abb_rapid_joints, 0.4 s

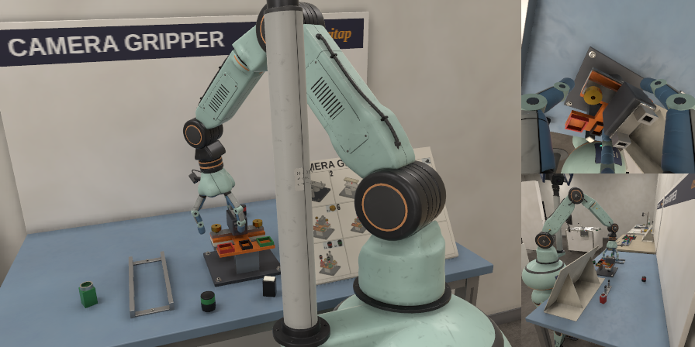R joints -31 30 102 -14 49 131, 422 225 113, 0 -15 -99, 0 -99 15, 106, tips 0 -62 147, 53 30 147, -54 29 147. Torso joints 301. Base. Camera -625 420 574, 92 -26 -30, -29 -96 -4
MoveAbsJ [-31.3,29.5,101.6,-13.8,49.0,130.7], vmax, fine, tool0;
g_MoveTo 106.3;
Set_thumb [0.0,-62.0,147.2];
Set_index [52.6,29.7,147.4];
Set_middle [-53.7,28.9,147.4];
Set_torso [301.2];
Set_base [0.0,0.0,0.0];

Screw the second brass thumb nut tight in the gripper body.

MoveAbsJ [-30.5,28.6,102.5,-17.2,51.4,132.1], vmax, fine, tool0;
g_MoveTo 142.1;
Set_thumb [0.0,-81.2,147.1];
Set_index [69.8,40.0,147.0];
Set_middle [-70.5,41.1,146.4];
Set_base [0.0,-0.3,0.0];
